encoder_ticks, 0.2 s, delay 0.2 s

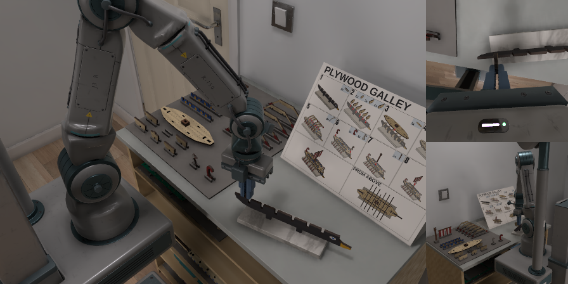R joints 14 14 -25 133 10 35 119, 339 -209 100, 0 -1 -100, 26 -97 1, 5. Torso joints 528. Base. Camera -158 -674 840, 50 58 -65, 73 -68 -5
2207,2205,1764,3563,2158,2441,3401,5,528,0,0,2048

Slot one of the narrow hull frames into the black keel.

2218,2218,1773,3567,2178,2427,3381,1,528,0,0,2048
